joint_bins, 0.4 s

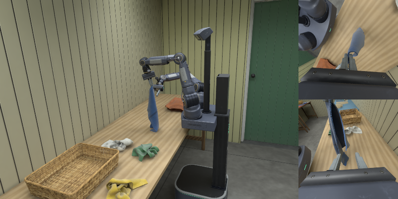R joints 44 60 77 105 -33 42 -51, 463 -3 1081, 5 85 -52, 100 -6 0, 44. L joints -58 36 -67 76 -160 -100 -63, 429 127 1202, -22 -13 -97, 83 49 -26, 3. Torso joints 570. Base. Camera -320 1836 1612, 40 -87 -28, -91 -40 -5

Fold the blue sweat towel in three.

105 116 112 135 123 102 153 103 128 128 128 128 128 128 128 0 128 128 128 128
